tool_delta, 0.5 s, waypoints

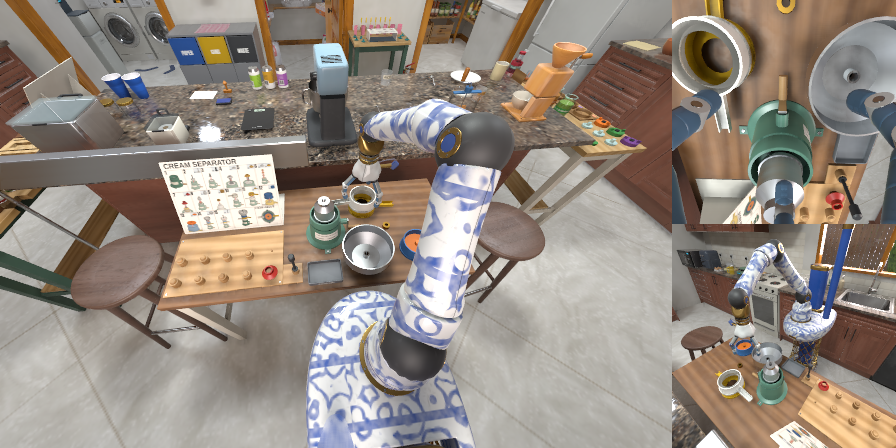R 98 581 557, 0 100 0, -36 0 -93, 111, tips 0 -64 147, 55 32 147, -55 32 147. Base. Head -6 54. Camera 800, 0 81 59, 100 0 0

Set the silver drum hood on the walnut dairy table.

R399553471499500500501t500500500i500500500m500500500 B500500500
